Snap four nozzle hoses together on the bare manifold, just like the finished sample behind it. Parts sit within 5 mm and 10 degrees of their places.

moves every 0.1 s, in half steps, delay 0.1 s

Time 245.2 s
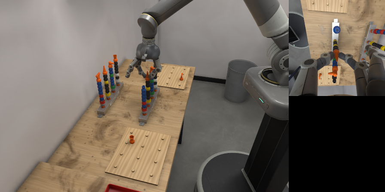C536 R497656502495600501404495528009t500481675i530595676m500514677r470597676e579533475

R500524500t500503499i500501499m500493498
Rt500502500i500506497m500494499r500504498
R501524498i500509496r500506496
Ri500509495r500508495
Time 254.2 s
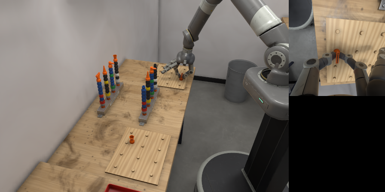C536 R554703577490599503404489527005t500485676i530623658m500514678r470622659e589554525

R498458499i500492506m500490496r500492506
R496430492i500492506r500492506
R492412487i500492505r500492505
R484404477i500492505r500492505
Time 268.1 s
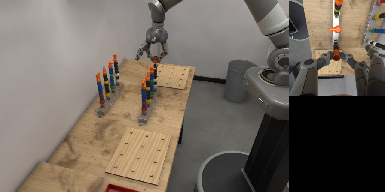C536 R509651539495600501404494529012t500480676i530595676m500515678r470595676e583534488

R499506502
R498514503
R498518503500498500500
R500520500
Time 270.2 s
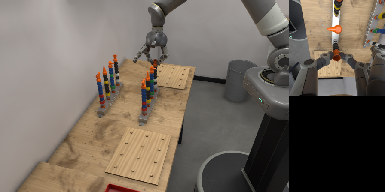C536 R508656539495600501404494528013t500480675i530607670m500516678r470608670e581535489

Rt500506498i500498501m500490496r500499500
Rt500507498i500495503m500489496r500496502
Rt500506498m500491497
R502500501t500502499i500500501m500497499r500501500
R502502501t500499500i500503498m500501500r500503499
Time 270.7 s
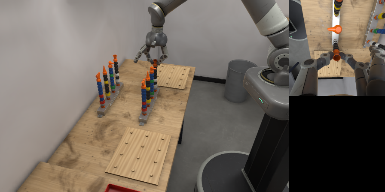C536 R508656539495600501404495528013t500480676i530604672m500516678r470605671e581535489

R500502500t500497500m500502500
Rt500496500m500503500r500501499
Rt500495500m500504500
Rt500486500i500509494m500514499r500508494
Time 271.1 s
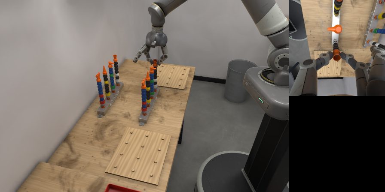C536 R508656539495600502404494528018t500477676i530607670m500518678r470608670e581535489

Rt500480500i500513491m500521499r500512491
R500500500t500484500i500513491m500519500r500513490
R500488500i500510492r500510493
R500466500i500506495r500506495
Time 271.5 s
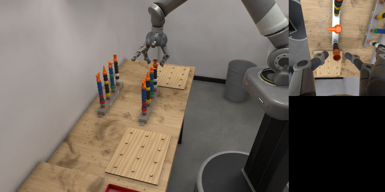C536 R508656539495600502404494528050t500462676i530618663m500535678r470618662e581535490

R508442499t500498500i500504496r500504497
R522422493
R538414488i500502499
R552414485
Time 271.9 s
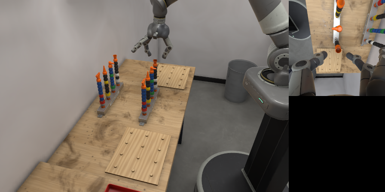C536 R512642538494600502404494528059t500458676i530624657m500540678r470625657e587531487

R563422483
R567430481
R561454482
R545486488
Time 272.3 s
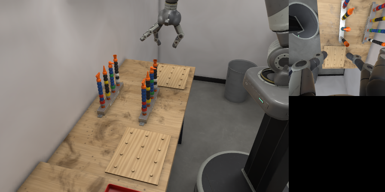C536 R525626534493600502404493528059t500458676i530625657m500540678r470625657e602522479

R526504494
R511506498
hold
hold
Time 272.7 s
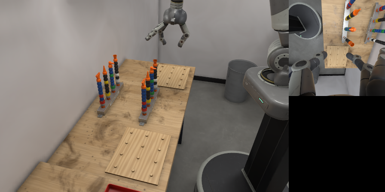C536 R530626533494600502404494528059t500458676i530625657m500540678r470625657e608519477

hold
hold
hold
hold
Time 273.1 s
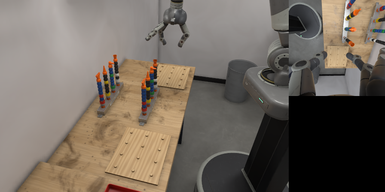C536 R530626533495600502404494528059t500458676i530625657m500540678r470625657e608519477

hold
hold
hold
hold
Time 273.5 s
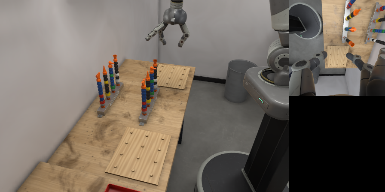C536 R530626533495600502404494528059t500458676i530625657m500540678r470625657e607519477

hold
hold
hold
hold
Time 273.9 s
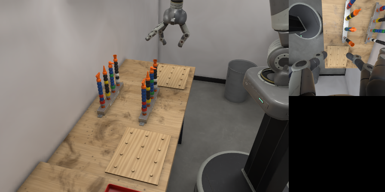C536 R530626533495600502404494528059t500458676i530625657m500540678r470625657e607519477

done
